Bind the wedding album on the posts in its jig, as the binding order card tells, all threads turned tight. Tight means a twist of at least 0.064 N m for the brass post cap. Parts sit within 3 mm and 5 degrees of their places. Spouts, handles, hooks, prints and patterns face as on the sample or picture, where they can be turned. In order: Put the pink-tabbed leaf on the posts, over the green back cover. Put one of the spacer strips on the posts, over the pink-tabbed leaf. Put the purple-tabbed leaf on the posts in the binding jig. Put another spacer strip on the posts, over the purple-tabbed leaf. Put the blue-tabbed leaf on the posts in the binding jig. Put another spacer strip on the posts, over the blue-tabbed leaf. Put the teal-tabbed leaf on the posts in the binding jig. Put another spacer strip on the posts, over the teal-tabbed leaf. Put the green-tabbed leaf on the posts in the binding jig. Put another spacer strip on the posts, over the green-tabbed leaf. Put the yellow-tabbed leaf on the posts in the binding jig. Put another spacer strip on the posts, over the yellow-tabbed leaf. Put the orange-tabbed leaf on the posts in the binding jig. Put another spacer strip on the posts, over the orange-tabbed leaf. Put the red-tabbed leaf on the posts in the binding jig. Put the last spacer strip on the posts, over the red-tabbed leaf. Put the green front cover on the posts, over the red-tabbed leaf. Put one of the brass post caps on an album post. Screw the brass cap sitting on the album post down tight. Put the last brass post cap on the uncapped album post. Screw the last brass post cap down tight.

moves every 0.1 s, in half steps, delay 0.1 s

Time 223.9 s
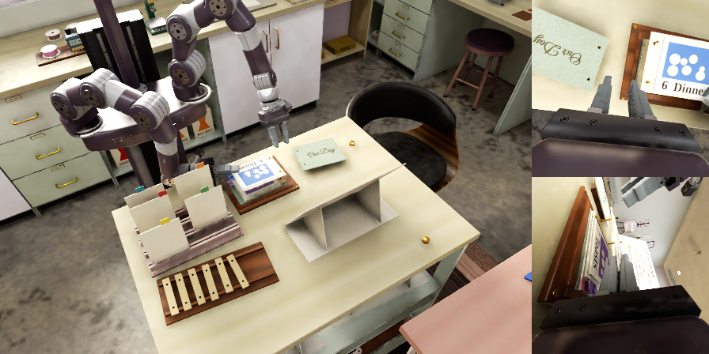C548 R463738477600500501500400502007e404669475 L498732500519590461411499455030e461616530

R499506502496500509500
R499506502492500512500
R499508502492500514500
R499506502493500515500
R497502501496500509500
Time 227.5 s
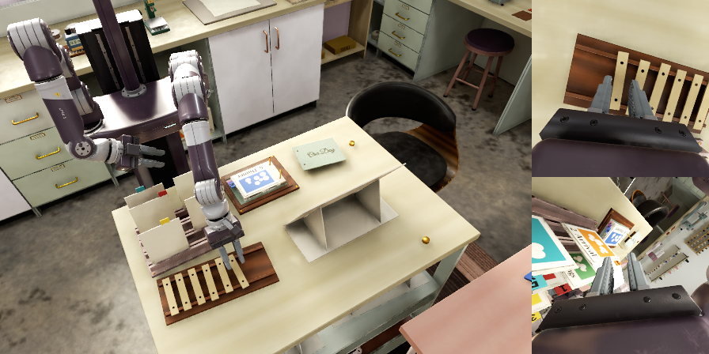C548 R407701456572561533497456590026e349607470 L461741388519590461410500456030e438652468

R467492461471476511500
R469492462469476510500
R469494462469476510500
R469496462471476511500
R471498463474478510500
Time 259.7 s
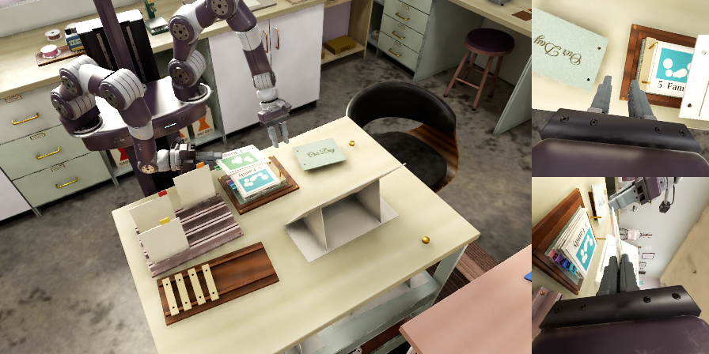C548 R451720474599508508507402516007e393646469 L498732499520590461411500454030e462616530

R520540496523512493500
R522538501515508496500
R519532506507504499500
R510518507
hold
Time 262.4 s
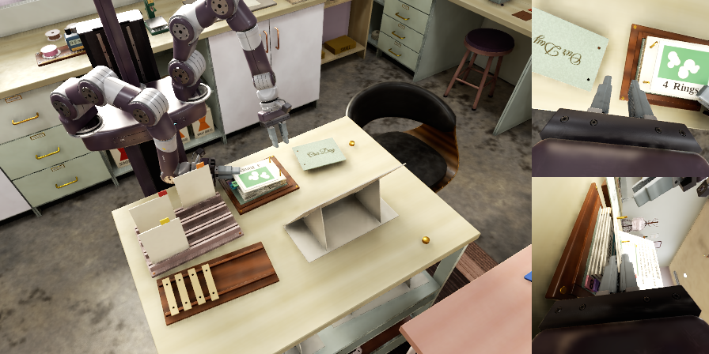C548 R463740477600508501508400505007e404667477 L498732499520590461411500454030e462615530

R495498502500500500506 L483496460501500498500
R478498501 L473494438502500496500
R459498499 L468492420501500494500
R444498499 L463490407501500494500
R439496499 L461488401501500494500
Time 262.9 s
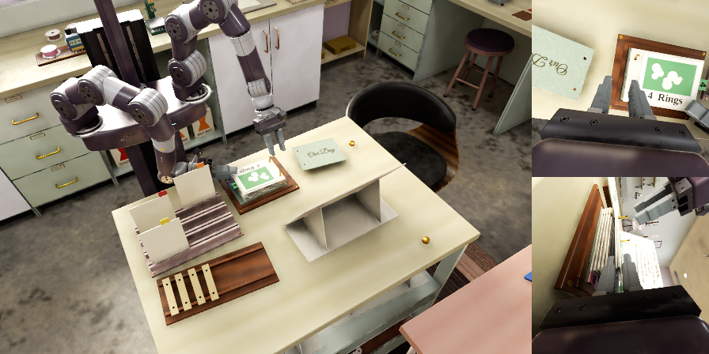C548 R459740477600509501509401505013e403667475 L494731487522590462411502454030e457616523

R437490498496496498500 L462488400501498494500
R441480495492492499500 L462488400501498494500
R445466491485488500500 L461488397502500495500
R447458485479484502500 L462488400502500495500
R451450482475480502500 L462490400501500494500
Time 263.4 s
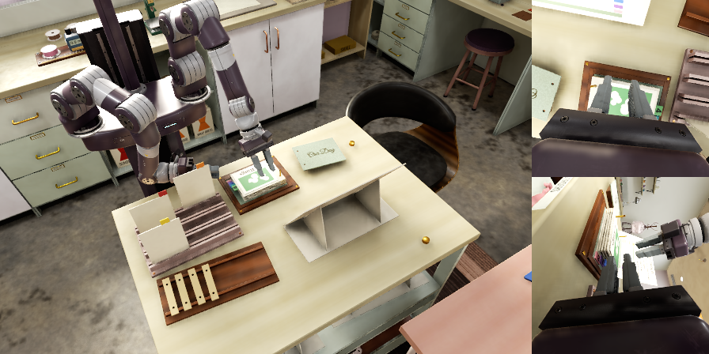C548 R443735475599509506509401513013e393662463 L483729459527590465412509453030e443621510

R451446482475478502500 L459490401501500494500
R452444481473476501500 L459490401500502496500
R451442478471476502500 L458492402501502498500
R451442476468474503500 L456494402500504500500
R452442474468474503500 L454496403500504500500
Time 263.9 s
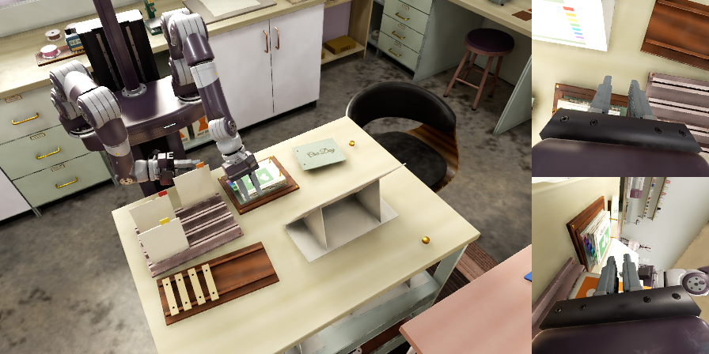C548 R431723470597515520507407535013e378647454 L474727436531589467412513454030e439625499

R454444471468474503500 L451496404499504502500
R457450468469474506500 L450498406498506504500
R462456463466474507500 L448500405499508506500
R464460458466476507500 L445504408499508508500
R468464453468476508500 L444508409498508510500
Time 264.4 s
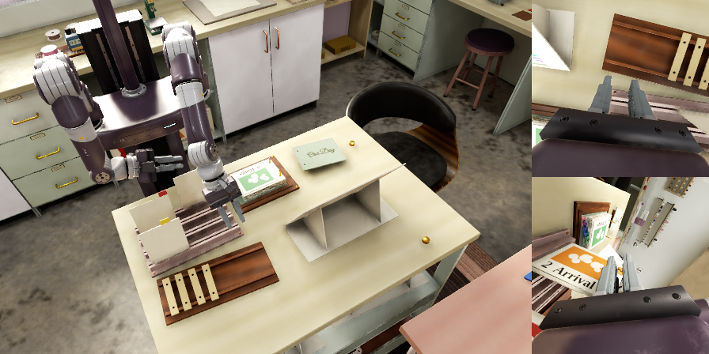C548 R420710462590527535500421561013e361627453 L461727411527590467410511458030e434633484

R472468450468476508500 L445512412498508510500
R477472448467478510500 L449518418498508510500
R479474445467478510500 L455526425499508508500
R480476441466478511500 L462536437499506508500
R484480438466478511500 L472546450498504505500
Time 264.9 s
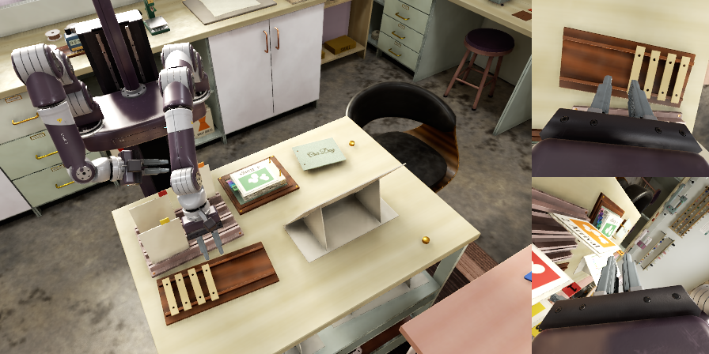C548 R413702449579544542491441580013e353617457 L446732388517592466407504464030e430649470

R486484437467480510500 L484546471497504503500
R489486436467480510500 L494538489
R490488434466480511500 L501520498497500501500
R493490433466480511500
R493492433466482511500 L503500503
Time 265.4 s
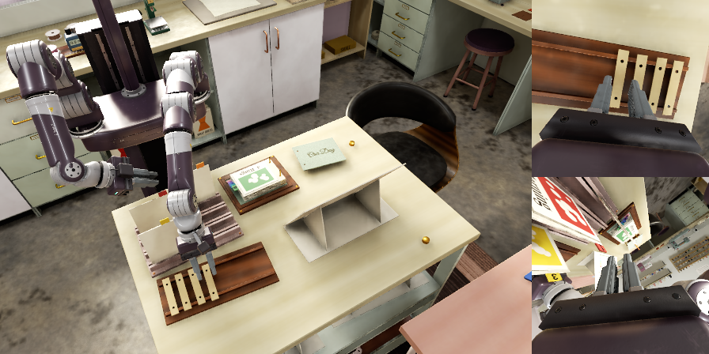C548 R408698430565565539478467592013e352616456 L442742381513592464406500466030e428662465

R493492433466482511500
R494494436469482510500
R493496438469482510500
R495500438471484511500 L501498503
R494504440472484509500
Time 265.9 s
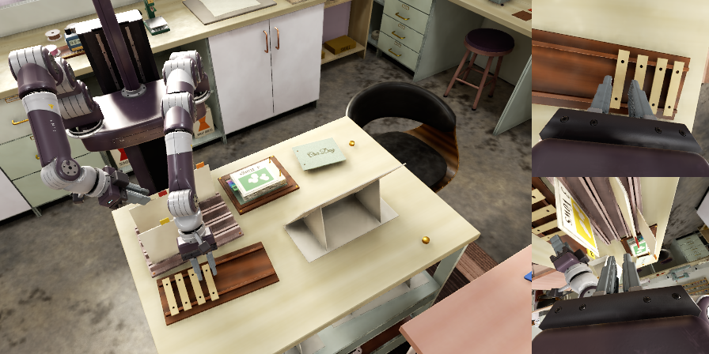C548 R406697413552581528464490593013e354619453 L442742381513592464406500466030e428662466

R496512446474486508500
R496518450475488506500
R498528466482490505500
R499532482489494504500
R500522496
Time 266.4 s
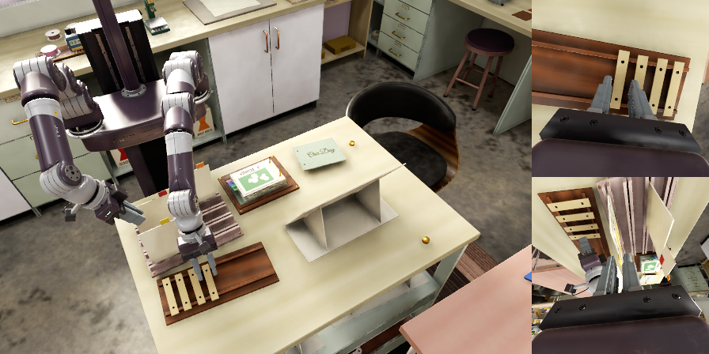C548 R405701400544588518454505589013e356623449 L442742381513592464406500466030e428662466

hold
hold
hold
hold
R501500503
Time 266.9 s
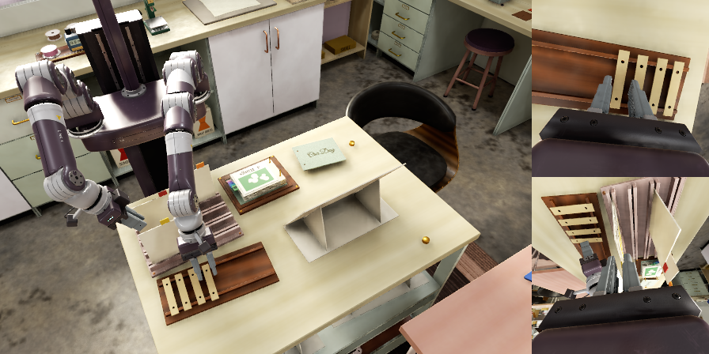C548 R405704399543589517454506588013e356624448 L442742381513592464406500466030e428662466

R503500503 L503498503
hold
hold
hold
R503516503500500500515 L498510504
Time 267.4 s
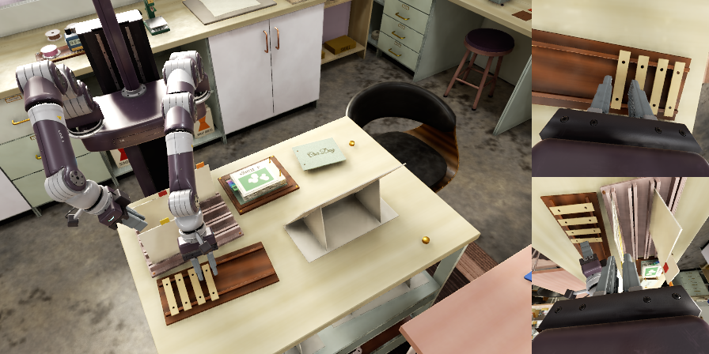C548 R405704399543589517454506588013e357624448 L442742381513592464406500466030e429662466

R504534502 L498522504
R504548500 L498528504
R503552499 L499526502
R502548501 L501524503
R501538503 L501520503
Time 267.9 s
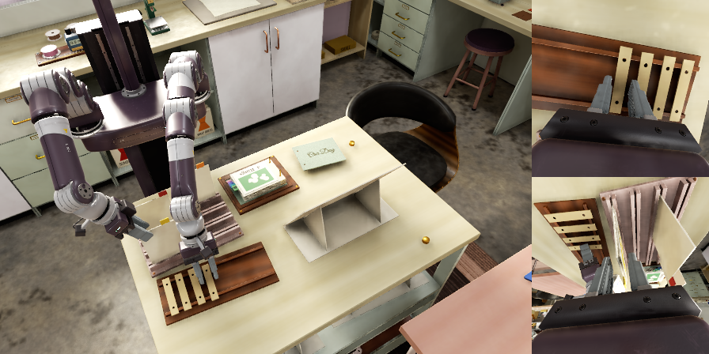C548 R406716399543589517453505588028e358629445 L442749381513592464406500466030e429667465

R501520503 L500512504
R499506502
hold
hold
R501498503500500500472 L500498504500500500470
hold
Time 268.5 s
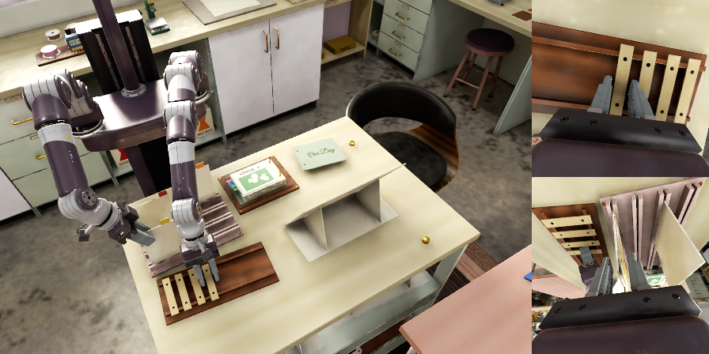C548 R406719399543589517454506588028e359631444 L442751381513592464406500466030e429669465

hold
hold
hold
hold
L499476502
L502452505
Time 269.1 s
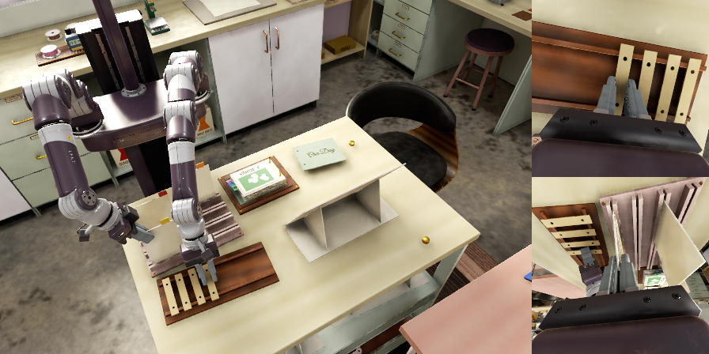C548 R406719399543589517454505588007e359631444 L442749381513592464406500466019e429667465

R498498504 L514430522
L531424542
L548432563503498499500
L561450580505496498500
L569464590505494498500
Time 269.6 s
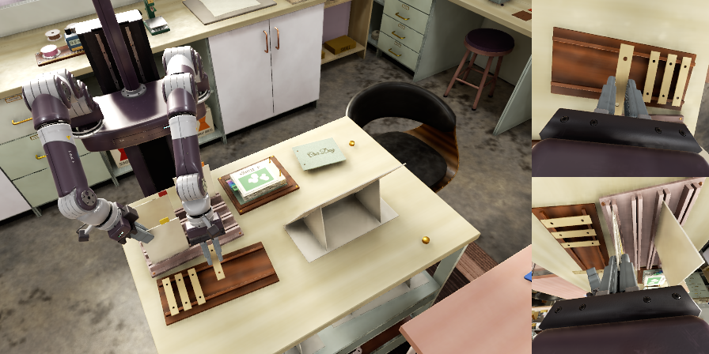C548 R406719399543589517454506588007e359631444 L449734390514592464406501465019e431650470

L572472594505494498500
L569480596503494497500
L563486598503494497500
Re499504497 L554490605502496496500e522460558
L544492607500496496500
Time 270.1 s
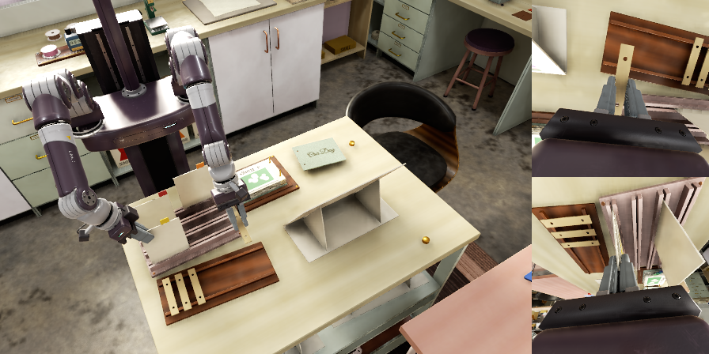C548 R406719399543589517454505588007e359631444 L467728414518593467408503460019e439633484

L533494613496496494500
L525496616496498494500
L521500615497498497500
Re501504498 L523502615499496497500e515464550
L528504613500496500500
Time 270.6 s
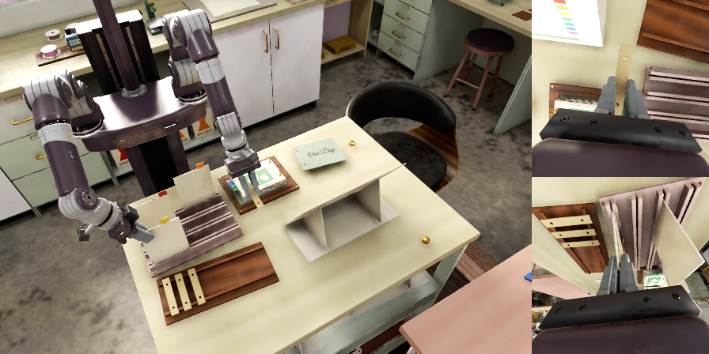C548 R406719399543589517454506588007e359631444 L475728443522590464409506458019e442622501

L533506613500496504500
L534508609502496505500e545474531
L534510605502496505500e538490543
L531512597502496505500
L526518588502496505500
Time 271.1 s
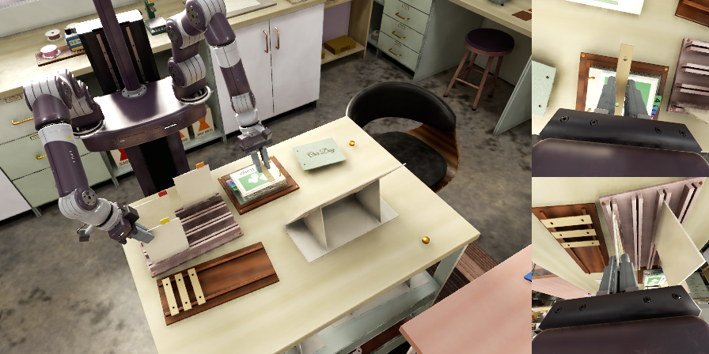C548 R406719399543589517454506588007e359631444 L484730473520591464411502455019e453614513

L519526561503498503500
L511530535
L504520515502500501500
hold
hold
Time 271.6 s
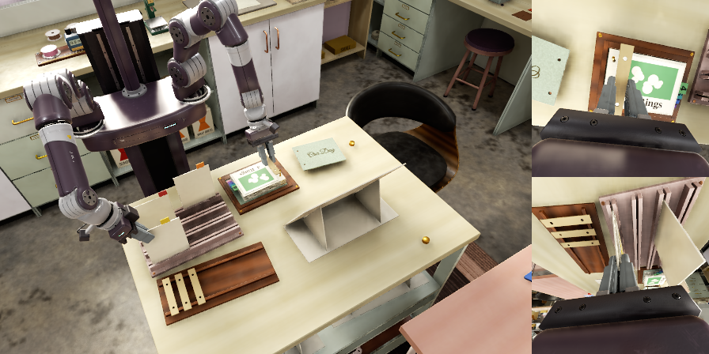C548 R406719399543589517454505588007e359632444 L487735481518592465411500454019e458617515

L497498501
hold
L503498503
L508498506
L509500509
L509500509
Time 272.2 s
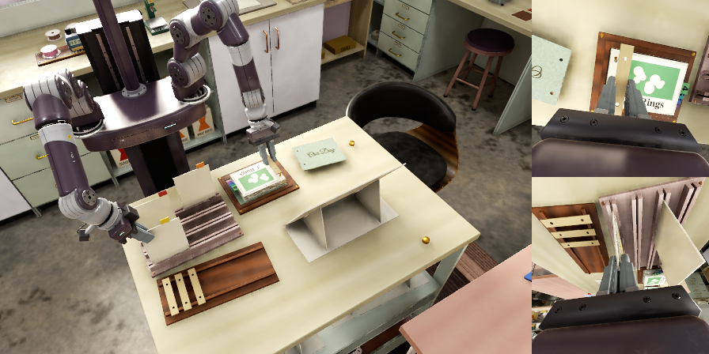C548 R406719399543589517454506588007e359631444 L488735482518592466411500454019e460617516

L510498507
L508498506
L508498506
L506502505
L503508503
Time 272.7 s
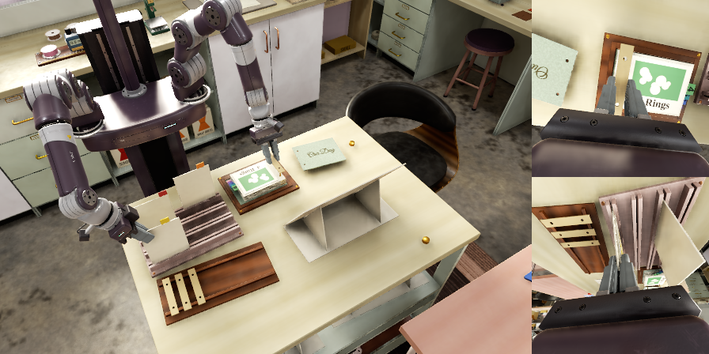C548 R406719399543589517454506588007e359631444 L491736483518592466411500454019e462617516

L499510502
L497510501
Re501500498 L499510502e497514501
L499510502
L497508503
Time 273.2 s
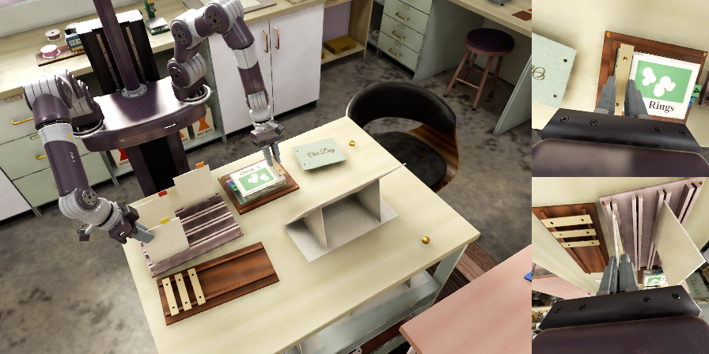C548 R406719399543589517454506588007e359631443 L491739483518592466411500454019e462620516

L497512503
L497498501
hold
hold
hold
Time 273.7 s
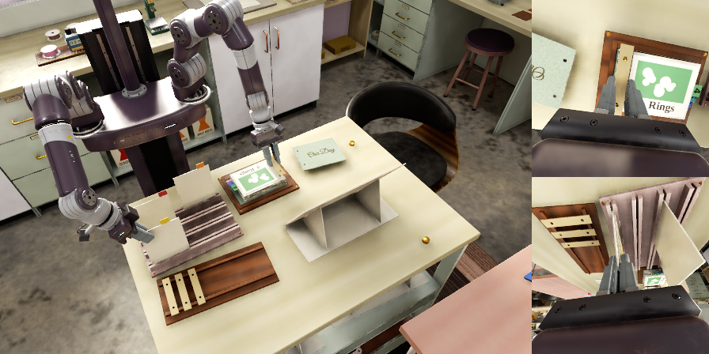C548 R406719399543589517454505588007e359631443 L491739483518592466411500454019e462620516

hold
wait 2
L497500501498498499500
hold
L498500504
hold
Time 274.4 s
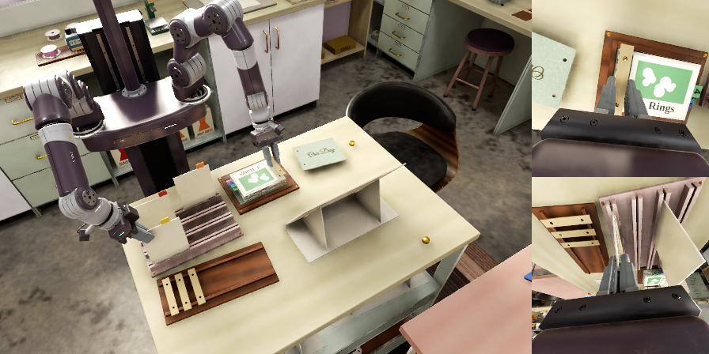C548 R406719399543589517454506588007e359631443 L491739483519592465411500454019e462621516

hold
L497498503
L496498500
L498500499
L500502500
L499506502
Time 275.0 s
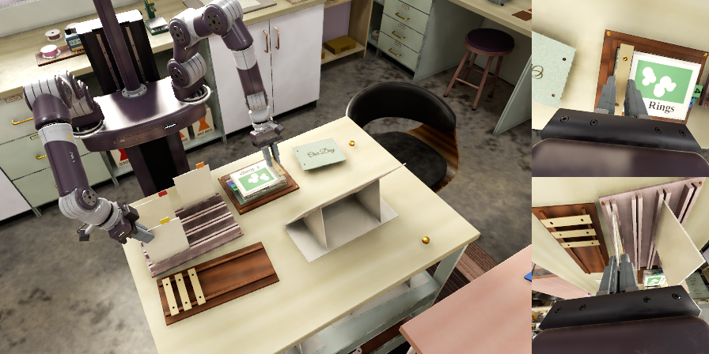C548 R406719399543589517454506588007e359631443 L491739484519592465411500453019e462621516

L498508504
Re501500498 L498510504e496514500
L499510502e496514500
L497506501e498512499
L497502501e499504497
